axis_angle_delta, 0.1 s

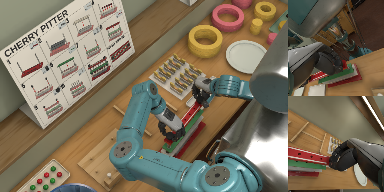R 337 -189 183, 0 0 -100, 93 -37 0, 22, tips 16 28 124, 24 65 125, 6 65 125. L 326 14 183, 0 0 -100, 95 31 0, 22, tips 15 -28 124, 24 -65 125, 6 -64 126. Base. Camera -44 588 1383, 38 -44 -82, -76 -65 0

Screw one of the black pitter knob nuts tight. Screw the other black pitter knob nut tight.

right position: 0.1 0.0 0.0; rotation: -0.01 0.00 1.00 1.2; gripper: 2.3; thumb: 0.0 -0.1 0.0; index: 0.0 0.1 0.0; middle: 0.0 0.1 0.0
left position: 0.1 0.1 0.0; rotation: 0.00 0.00 1.00 1.0; gripper: 2.2; thumb: 0.0 0.1 0.0; index: -0.1 -0.1 0.0; middle: 0.0 -0.1 0.0
base: 0.0 0.0 0.0
